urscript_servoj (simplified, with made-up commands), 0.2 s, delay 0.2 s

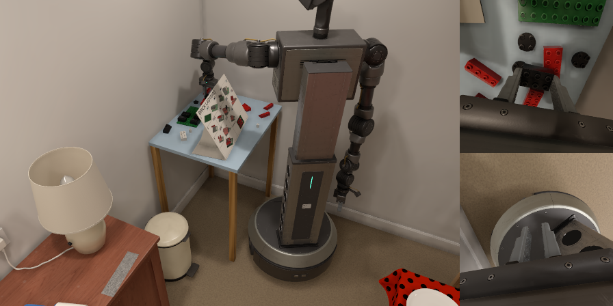R joints -3 7 -122 24 -2 -15 58, -71 -235 451, -16 0 -99, -89 43 15, 20. L joints 74 48 -104 65 -62 1 74, 539 488 856, 0 0 -100, 56 83 0, 46. Torso joints 848. Base. Camera -1472 482 2042, 77 -5 -63, -6 -100 0
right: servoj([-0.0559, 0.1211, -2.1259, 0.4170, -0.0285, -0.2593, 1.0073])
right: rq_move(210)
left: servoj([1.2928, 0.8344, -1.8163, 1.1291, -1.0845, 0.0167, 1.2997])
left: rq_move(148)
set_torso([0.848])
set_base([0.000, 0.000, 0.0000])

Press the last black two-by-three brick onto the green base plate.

right: servoj([-0.0611, 0.1123, -2.1256, 0.3939, -0.0286, -0.2457, 1.0072])
left: servoj([1.2612, 1.0679, -1.8390, 1.2126, -1.0158, 0.0415, 1.2880])
left: rq_move(171)
set_torso([0.849])
set_base([0.000, 0.000, 0.0004])
